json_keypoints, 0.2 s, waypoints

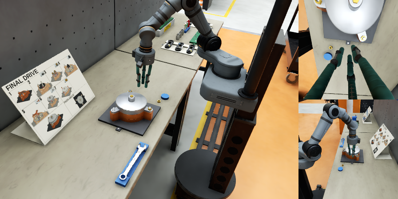R 466 161 118, 1 1 -100, 66 75 1, 30. Base. Camera 63 1203 818, 26 -77 -58, -92 -37 8
{"arm": {"points": [465.2, 160.2, 238.3, 449.8, 142.3, 118.0, 482.7, 180.1, 118.6]}, "base": [0.0, 0.0, 0.000]}

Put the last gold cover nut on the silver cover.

{"arm": {"points": [429.4, 145.9, 218.3, 421.3, 122.4, 98.3, 437.1, 170.0, 98.4]}, "base": [-0.1, 0.2, 0.000]}
